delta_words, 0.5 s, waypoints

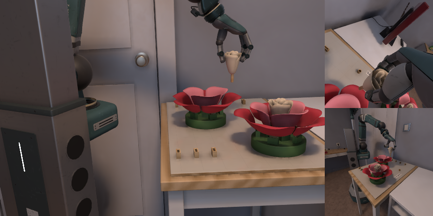R 216 115 947, 1 100 1, 100 -1 5, 43, tips 15 17 124, 21 74 125, 4 75 125. Base. Camera 329, -1 27 96, 100 5 0

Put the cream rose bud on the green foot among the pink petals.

R left 85 down 49 near 15 tipaway 0 close 2t500501500i500500500m500499500
